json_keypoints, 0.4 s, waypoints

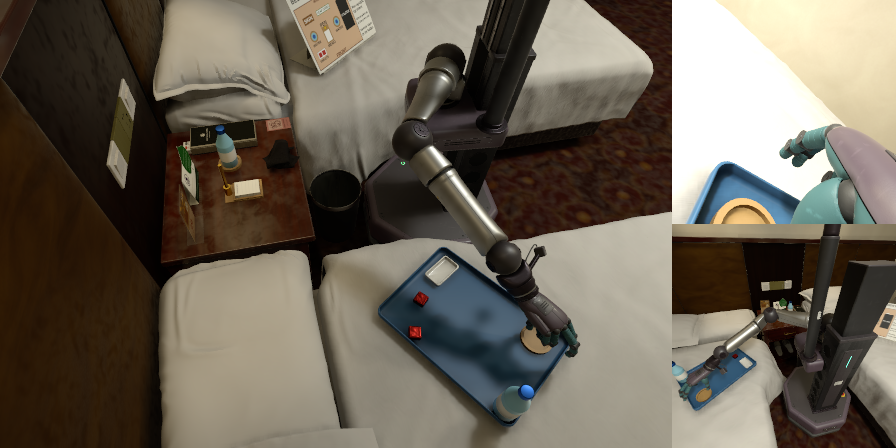R -58 742 586, -21 30 -93, -51 78 36, 87, tips 15 -4 125, 24 98 126, 6 98 125, -10 40 66, -21 39 60. Base. Camera 476 1062 1546, -5 -59 -80, -100 10 -1
{"arm": {"points": [-32.9, 706.6, 698.0, -30.2, 700.7, 566.7, -85.4, 784.1, 605.7], "thumb": [14.9, -4.5, 124.7], "index": [24.1, 97.9, 125.8], "middle": [6.0, 98.0, 125.1], "ring": [-9.8, 40.3, 66.1], "little": [-20.9, 39.3, 59.5]}, "base": [0.0, 0.0, 0.000]}

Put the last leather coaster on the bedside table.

{"arm": {"points": [-47.0, 720.5, 694.1, -45.3, 679.3, 569.1, -60.4, 785.5, 580.5], "thumb": [15.0, -4.2, 124.3], "index": [24.0, 98.2, 125.7], "middle": [5.9, 98.1, 125.1], "ring": [-9.9, 40.4, 65.9], "little": [-21.4, 39.3, 58.9]}}
